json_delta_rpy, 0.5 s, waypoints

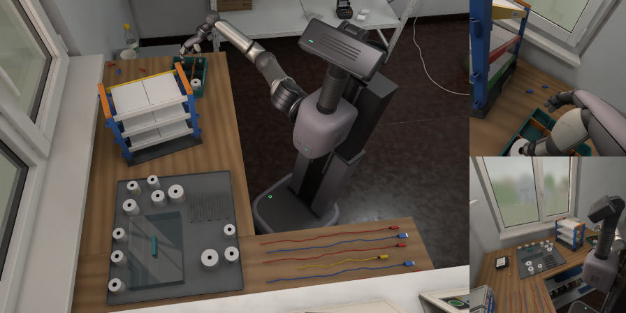R 183 -649 199, 24 29 -93, 78 -62 0, 61, tips 12 2 105, 20 76 105, 6 76 105, -8 34 55. Base. Camera 753 392 1207, -34 -43 -84, -79 62 0

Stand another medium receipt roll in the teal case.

{"arm": {"position": {"x": 75.7, "y": 52.0, "z": 164.8}, "rotation": {"roll": -7.7, "pitch": 6.5, "yaw": 10.2}, "thumb": {"thumb_x": -0.2, "thumb_y": 0.1, "thumb_z": 0.0}, "index": {"index_x": -0.1, "index_y": -0.4, "index_z": -0.1}, "middle": {"middle_x": 0.0, "middle_y": 0.2, "middle_z": 0.0}, "ring": {"ring_x": 0.0, "ring_y": 0.1, "ring_z": -0.7}}, "base": {"forward": -0.1, "left": -0.1, "turn_left": 0.0}}
